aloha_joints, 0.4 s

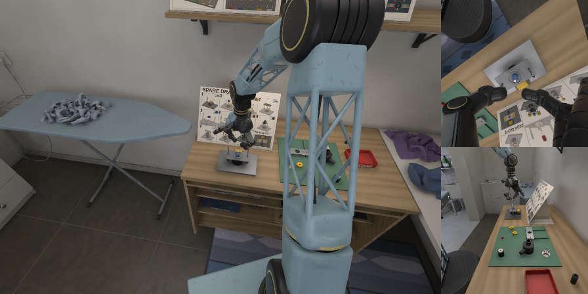R joints 15 30 12 108 -9 43 -29, 683 -67 947, 0 -1 -100, 86 51 -1, 25, tips 0 -26 158, 30 125 157, 0 23 160, -30 123 159. Torso joints 486. Camera 19 184 1639, 68 -17 -71, -24 -97 0
[0.268, 0.530, 0.208, 1.884, -0.164, 0.748, -0.505, 0.17, 0.000, -0.026, 0.158, 0.030, 0.125, 0.157, 0.000, 0.023, 0.160, -0.030, 0.123, 0.159, 0.486]

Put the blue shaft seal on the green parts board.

[0.275, 0.541, 0.211, 1.872, -0.159, 0.750, -0.515, 0.17, 0.000, -0.025, 0.158, 0.030, 0.125, 0.157, 0.000, 0.024, 0.160, -0.030, 0.125, 0.157, 0.486]
